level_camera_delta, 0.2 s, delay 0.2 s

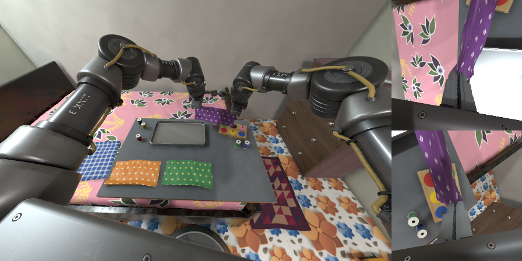R 213 457 572, 12 87 47, 23 -49 84, 2. L 24 457 623, 13 87 47, -22 49 -84, 2. Base. Head 12 47. Camera 1395, 0 73 68, 100 0 0

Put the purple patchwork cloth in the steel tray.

R487502541501503500498 L488501546501503500498 B500500500
